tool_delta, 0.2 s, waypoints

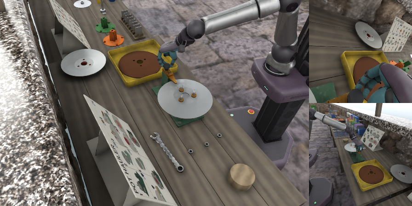R 64 746 945, 0 100 1, -93 0 37, 21, tips 9 26 124, 22 65 125, 4 59 122, -10 43 56, -22 42 51. Base. Camera 1674, 1 73 68, 100 -1 0

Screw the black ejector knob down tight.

R502501497499500505479t521550471i498475489m501488494r500500500l500500500 B500500500
